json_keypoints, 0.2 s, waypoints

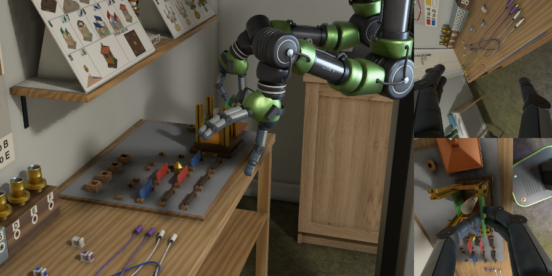R 414 -201 179, 8 -3 -100, -91 40 -8, 0, tips 0 -9 146, 12 8 147, -12 8 147. L 461 419 272, 65 29 -71, -65 -29 -71, 126, tips 0 75 145, 12 -74 147, -12 -74 147. Base. Camera 544 1641 790, -3 -93 -37, -100 3 0
{"right": {"points": [404.1, -197.7, 298.4, 422.8, -205.1, 179.7, 404.6, -197.1, 178.0], "thumb": [0.0, -8.5, 145.6], "index": [11.5, 8.2, 146.7], "middle": [-11.5, 8.0, 146.6]}, "left": {"points": [383.4, 384.9, 357.3, 413.6, 398.1, 220.7, 508.1, 440.3, 323.8], "thumb": [0.0, 75.2, 145.4], "index": [11.5, -74.1, 146.5], "middle": [-11.5, -74.1, 146.5]}, "base": [0.0, 0.0, 0.000]}

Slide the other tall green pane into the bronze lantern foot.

{"right": {"points": [382.8, -188.9, 260.2, 422.0, -205.0, 147.5, 404.4, -197.3, 142.1], "thumb": [0.0, 0.5, 141.6], "index": [11.5, 1.0, 143.8], "middle": [-11.5, 0.4, 143.7]}, "left": {"points": [383.7, 384.7, 357.1, 413.9, 398.0, 220.6, 508.4, 440.2, 323.7]}, "base": [0.0, -0.1, 0.000]}
